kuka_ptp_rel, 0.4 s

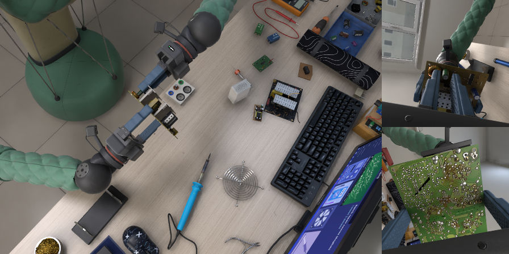R joints 47 35 -28 95 143 -55 25, 836 -148 274, 3 96 29, 0 -29 96, 108. L joints 75 30 -60 100 -65 48 -123, 776 -116 304, -3 -96 -28, 1 28 -96, 17. Torso joints 478. Base. Camera 1111 -373 1036, -23 33 -92, 72 69 7

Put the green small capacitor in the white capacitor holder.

R: GRIP(98.1)
L: PTP_REL {A1 0.05, A2 -0.67, A3 -0.39, A4 -0.24, A5 -0.50, A6 -0.33, A7 0.28}
L: GRIP(12.8)
